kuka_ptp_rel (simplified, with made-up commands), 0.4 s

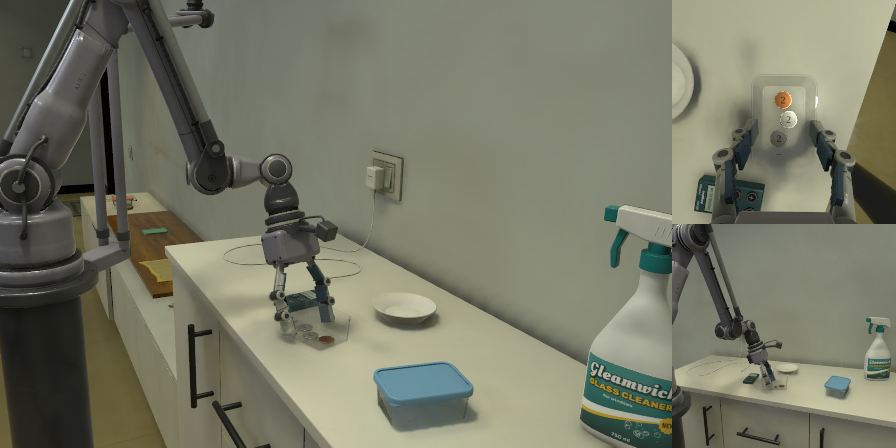R joints -33 29 159 -19 80 63, 370 149 24, 31 -18 -93, -47 -88 1, 68. Camera 657 -670 407, -28 93 -25, 96 29 3

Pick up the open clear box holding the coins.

PTP_REL {A1 -1.20, A2 -7.42, A3 -12.08, A4 -0.59, A5 1.63, A6 4.48}
GRIP(64.9)
